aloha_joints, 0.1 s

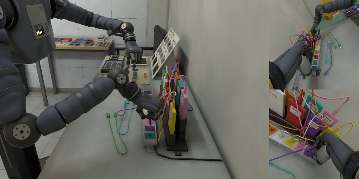R joints 19 21 -33 106 9 -72 37, 546 -114 817, 8 10 -99, 100 5 8, 0, tips 17 38 107, 19 52 109, 7 45 63, -10 43 56, -22 42 51. L joints 37 68 -51 113 104 -46 -38, 445 201 912, -1 -24 -97, -43 88 -22, 44, tips 15 -6 120, 15 -88 121, 6 -43 74, -10 -40 66, -21 -40 59. Torso joints 704. Base. Camera 517 -775 1265, -5 90 -44, 100 6 1
[0.648, 1.191, -0.886, 1.970, 1.806, -0.811, -0.668, 0.46, 0.015, -0.006, 0.120, 0.015, -0.088, 0.121, 0.006, -0.043, 0.074, -0.010, -0.040, 0.066, -0.021, -0.040, 0.059, 0.333, 0.361, -0.576, 1.848, 0.157, -1.262, 0.647, 0.00, 0.017, 0.038, 0.107, 0.019, 0.052, 0.109, 0.007, 0.045, 0.063, -0.010, 0.043, 0.056, -0.022, 0.042, 0.051, 0.704, 0.000, 0.000, 0.000]

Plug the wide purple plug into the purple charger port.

[0.648, 1.190, -0.887, 1.970, 1.806, -0.811, -0.667, 0.46, 0.015, -0.006, 0.120, 0.015, -0.088, 0.121, 0.006, -0.043, 0.074, -0.010, -0.040, 0.066, -0.022, -0.040, 0.058, 0.336, 0.367, -0.563, 1.834, 0.203, -1.247, 0.635, 0.00, 0.022, 0.062, 0.089, 0.025, 0.030, 0.090, 0.007, 0.045, 0.063, -0.011, 0.043, 0.055, -0.022, 0.042, 0.050, 0.704, 0.000, 0.000, 0.000]
